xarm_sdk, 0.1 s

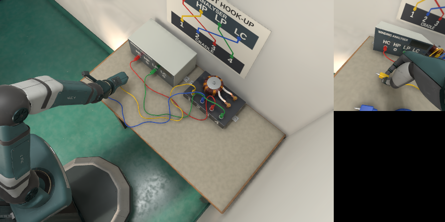R 521 254 41, 2 40 -91, 100 -5 0, 2, tips 15 33 124, 16 57 125, 7 44 68. Camera 427 -319 1087, 18 30 -94, 84 -54 -2
arm.set_servo_cartesian([521.4, 253.9, 41.1, 179.9, -23.8, 87.2])
arm.set_gripper_position(20)
arm.move_thumb(15.2, 32.9, 124.3)
arm.move_index(15.9, 56.9, 125.4)
arm.move_middle(6.6, 43.5, 67.6)

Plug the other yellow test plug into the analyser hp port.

arm.set_servo_cartesian([529.3, 252.8, 69.7, 184.8, -27.3, 78.5])
arm.set_gripper_position(4)
arm.move_thumb(15.5, 38.7, 123.1)
arm.move_index(16.3, 51.7, 123.5)
arm.move_middle(6.6, 44.0, 65.5)
